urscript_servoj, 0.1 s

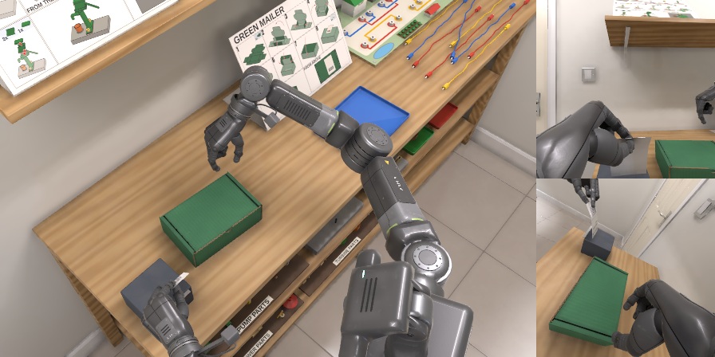R joints 95 55 -61 67 106 -89 -40, 571 -352 976, -7 4 -100, 55 83 -1, 24, tips 15 20 125, 15 74 125, 6 43 74, -10 40 66, -21 39 60. L joints 81 47 -75 129 7 -46 110, 510 2 1000, 40 -74 -54, -81 0 -59, 0, tips 16 -41 124, 17 -51 125, 6 -45 63, -10 -43 56, -22 -42 51. Torso joints 186. Base. Camera 153 351 2018, 24 -54 -81, -91 -42 2
servoj([1.6664, 0.9526, -1.0566, 1.1682, 1.8493, -1.5618, -0.6944]) # right
rq_move(192) # right
set_thumb([0.015, 0.020, 0.125]) # right
set_index([0.015, 0.074, 0.125]) # right
set_middle([0.006, 0.043, 0.074]) # right
set_ring([-0.010, 0.040, 0.066]) # right
set_little([-0.021, 0.039, 0.060]) # right
servoj([1.4160, 0.8130, -1.3031, 2.2561, 0.1230, -0.8013, 1.9132]) # left
rq_move(255) # left
set_thumb([0.016, -0.041, 0.124]) # left
set_index([0.017, -0.051, 0.125]) # left
set_middle([0.006, -0.045, 0.063]) # left
set_ring([-0.010, -0.043, 0.056]) # left
set_little([-0.022, -0.042, 0.051]) # left
set_torso([0.186])
set_base([0.000, 0.000, 0.0000])

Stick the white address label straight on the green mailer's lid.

servoj([1.6677, 0.9521, -1.0565, 1.1675, 1.8493, -1.5626, -0.6943]) # right
rq_move(193) # right
set_index([0.016, 0.074, 0.125]) # right
set_little([-0.022, 0.039, 0.059]) # right
servoj([1.4351, 0.6288, -1.3272, 2.1457, 0.1023, -0.8484, 1.9012]) # left
rq_move(254) # left
set_thumb([0.017, -0.051, 0.120]) # left
set_index([0.019, -0.040, 0.121]) # left
set_ring([-0.010, -0.043, 0.055]) # left
set_little([-0.021, -0.042, 0.051]) # left
set_base([0.000, 0.000, 0.0001])
